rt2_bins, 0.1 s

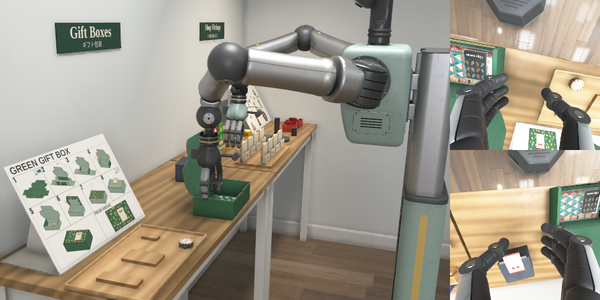R 549 -212 960, 1 8 -100, 0 100 8, 54, tips 0 -37 145, 23 35 147, 0 35 146, -23 35 147. L 509 180 896, 0 0 -100, -13 99 0, 56, tips 0 38 145, 23 -37 146, 0 -36 147, -23 -36 146. Base. Camera -15 1545 1408, 32 -91 -25, -94 -33 2

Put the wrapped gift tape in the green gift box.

0 128 128 128 128 128 128 143 128 128 128 128 128 128 128 128 128 128 128 128 128 148 128 129 129 131 142 128 128 128 128 128 128 128 128 128 128 128 128 128 128 128
